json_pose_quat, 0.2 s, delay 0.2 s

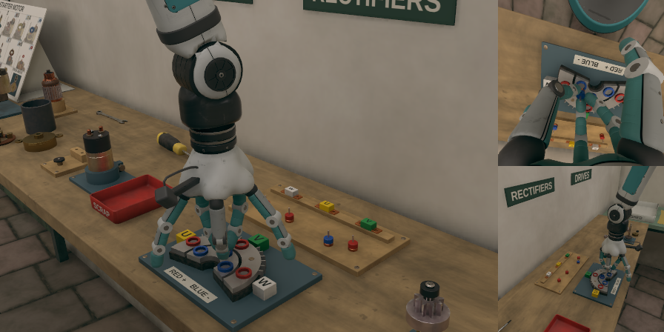R 455 -51 890, 1 0 -100, 57 82 0, 10, tips 0 -14 146, 89 -29 145, 8 10 146, -8 10 147, -90 -29 145. Camera 98 -645 1309, 52 76 -40, 81 -59 -5
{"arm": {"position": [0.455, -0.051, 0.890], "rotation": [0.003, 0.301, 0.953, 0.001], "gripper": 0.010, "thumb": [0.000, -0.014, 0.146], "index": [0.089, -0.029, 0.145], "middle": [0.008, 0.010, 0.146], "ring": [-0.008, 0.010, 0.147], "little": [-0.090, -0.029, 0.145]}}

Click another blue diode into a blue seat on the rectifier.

{"arm": {"position": [0.456, -0.050, 0.888], "rotation": [0.002, 0.300, 0.954, 0.000], "gripper": 0.000, "thumb": [0.000, -0.005, 0.141], "middle": [0.004, 0.005, 0.143], "ring": [-0.004, 0.004, 0.143], "little": [-0.089, -0.029, 0.145]}}
